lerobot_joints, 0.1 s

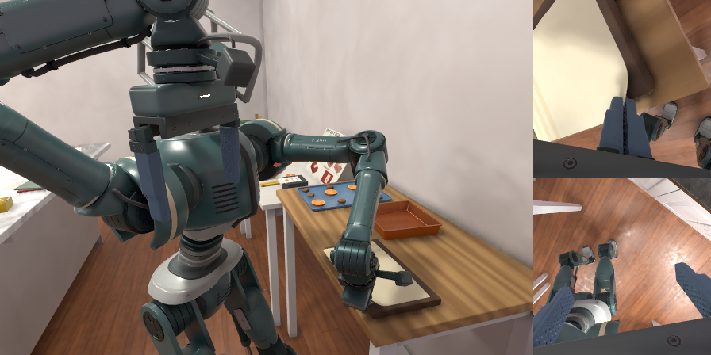R joints 6 135 28 106 -35 102 -148, 294 -295 432, 0 0 -100, 0 -100 0, 110. L joints 96 2 -118 89 -87 95 83, 412 69 44, 1 54 -84, -2 -84 -54, 2. Torso joints 438. Base. Camera 546 -541 563, -51 79 -33, 85 52 -5
{"right_j1.pos": 6.3, "right_j2.pos": 135.4, "right_j3.pos": 28.3, "right_j4.pos": 106.3, "right_j5.pos": -35.1, "right_j6.pos": 102.1, "right_j7.pos": -147.7, "right_grip.pos": 100, "left_j1.pos": 95.7, "left_j2.pos": 1.8, "left_j3.pos": -117.6, "left_j4.pos": 88.7, "left_j5.pos": -87.2, "left_j6.pos": 95.2, "left_j7.pos": 83.0, "left_grip.pos": 2, "t1.pos": 437.9, "forward.pos": 0.0, "left.pos": 0.0, "turn_left.pos": 0.0}

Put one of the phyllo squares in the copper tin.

{"right_j1.pos": 6.3, "right_j2.pos": 135.5, "right_j3.pos": 28.4, "right_j4.pos": 106.4, "right_j5.pos": -35.1, "right_j6.pos": 102.1, "right_j7.pos": -147.6, "right_grip.pos": 100, "left_j1.pos": 97.5, "left_j2.pos": 3.6, "left_j3.pos": -116.9, "left_j4.pos": 91.0, "left_j5.pos": -86.4, "left_j6.pos": 96.0, "left_j7.pos": 83.0, "left_grip.pos": 1, "t1.pos": 438.1, "forward.pos": 0.0, "left.pos": 0.0, "turn_left.pos": 0.0}
